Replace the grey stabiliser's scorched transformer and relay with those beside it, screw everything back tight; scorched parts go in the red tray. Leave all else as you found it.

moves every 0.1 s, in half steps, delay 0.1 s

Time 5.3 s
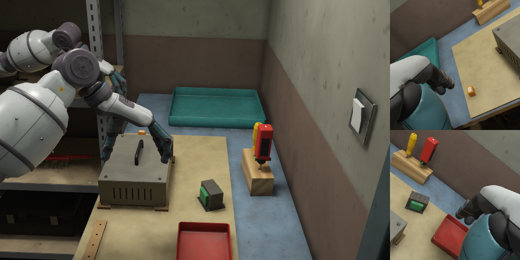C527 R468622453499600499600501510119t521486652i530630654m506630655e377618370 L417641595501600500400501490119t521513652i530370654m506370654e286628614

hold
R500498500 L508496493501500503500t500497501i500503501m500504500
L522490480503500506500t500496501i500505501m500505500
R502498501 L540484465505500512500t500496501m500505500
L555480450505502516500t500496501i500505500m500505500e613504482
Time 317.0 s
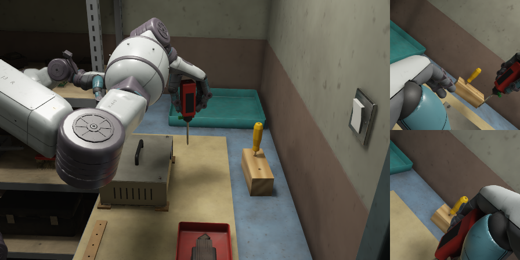C527 R496618522502600499594499534036t522528653i534584655m509583655e456588401 L443629553553539425418500442105t521505653i530379655m506379654e286660571

R376490539499470502500e501510514 L538488498
R380494539499472502500e505514523 L516496500
R391492540501476503500e507518533 L503498499501500498500
R414494544501484503500e509520546
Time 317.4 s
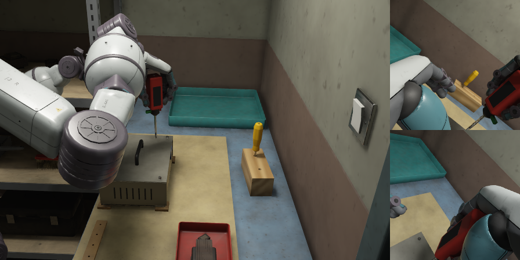C527 R470617531502600499585499552036t522528653i534584655m509583655e456591404 L450626552552539424418499443105t521505653i530379655m506379654e297660572

R435496547499492502500e511522559
R449498552499496502500e512524569
R454498555e511522572
R459498546e508518564
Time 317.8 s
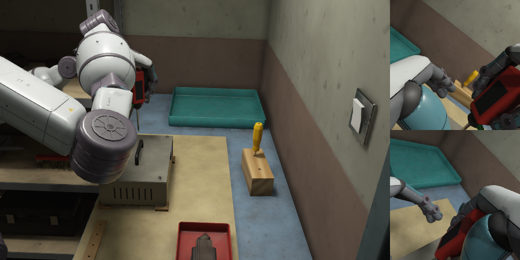C527 R456616541501600499582500557036t522527653i534584655m509583655e458596416 L450627552552539424418500443105t521505653i530379655m506379654e297660572

R466496534e504512550
R472500521e501510535
R478496515e501506523
R487498507e500504512
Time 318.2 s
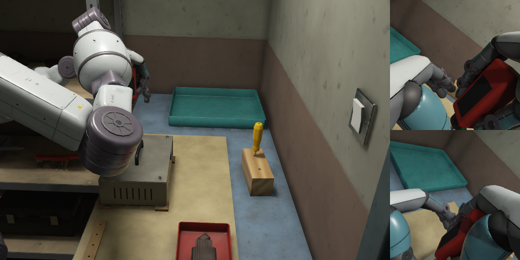C527 R450616547501600499582500557036t522527653i534584655m509583655e459599428 L450626552552539424418500443105t521505653i530379655m506379654e297660572

Re501502503
hold
hold
R496498495
R490500492
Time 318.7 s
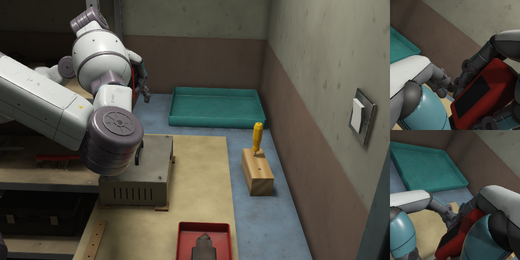C527 R448616548501600499582500557036t522527653i534584655m509583655e459599429 L450626552552539424418500443105t521505653i530379655m506379654e297660572

R487500491 L500500500
R487498491
R487498491
R487498491
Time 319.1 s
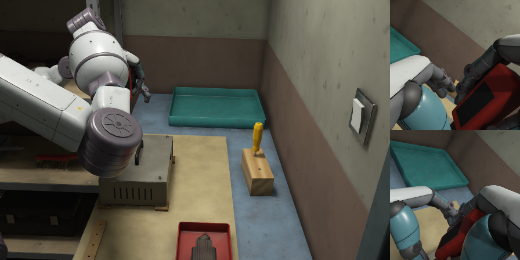C527 R446617547501600499582500557036t522527653i534584655m509583655e459600428 L450627552552539424418500443105t521505653i530379655m506379654e297660572

hold
Lt500496501
hold
R500498500 Lt500499500
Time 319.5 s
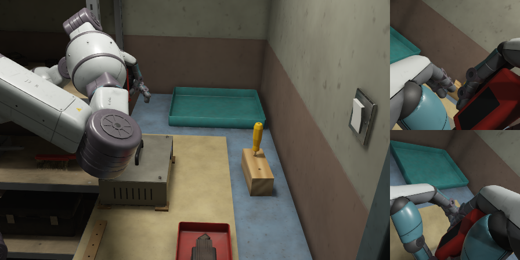C527 R444617545501600499582500557036t522528653i534584655m509583655e458600427 L450626552552539424418500443106t522505653i530379655m506379654e297660572

R502498501
R514498503
R529498502
R543498487
R555498471500502500500
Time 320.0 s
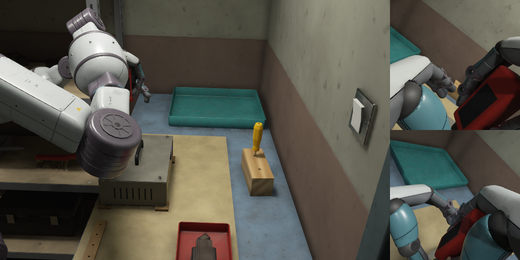C527 R446617546501600499582500557036t522528653i534584655m509583655e459600427 L450626552552539424418500443105t522505653i530379655m506379654e297660572

R573498467500510500500e500478450
R589500478500520500500e502482471
R598502508502532501500e507494516
R594504533500540500500e511506554 L498502504
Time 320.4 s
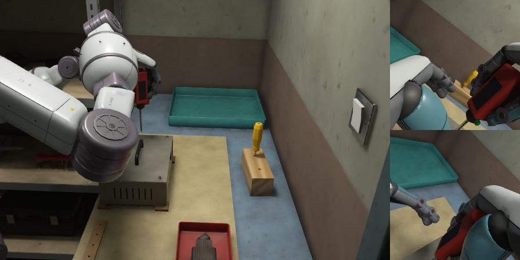C527 R463617540500600499586500551036t522528653i534584655m509583655e459596418 L450626552552539424418500443105t522505653i530379655m506379654e297660572

R577506538499536497500e511510563 L484506505
R554506530499528497500e507506550 L466506504500498500500
R528512515501516498500 L442516502500496500500
R509512505 L431516501
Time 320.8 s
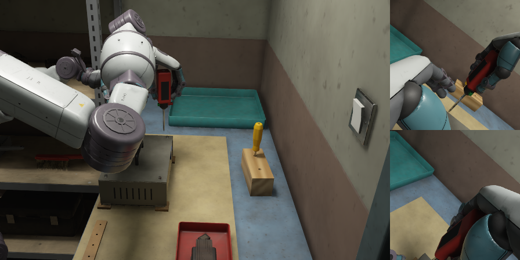C527 R480619547499600499596501528036t522528653i534584655m509583655e460597429 L446628553553539425418500443105t522505653i530379655m506379654e293660572

R498510499 L453514499500498500500
L484504500
Rt502535489m500483494
hold
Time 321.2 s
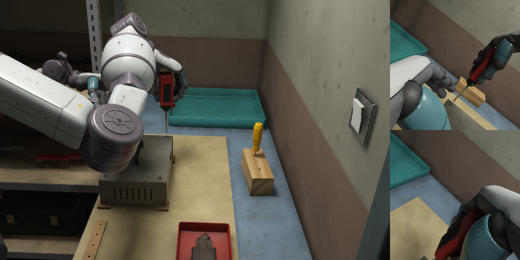C527 R481621547500600499597500525036t522528653i534584655m509583655e460598429 L436630553554539426419500441105t522505653i530379655m506379654e282660570

hold
hold
L496500498
R497496501 L496500498
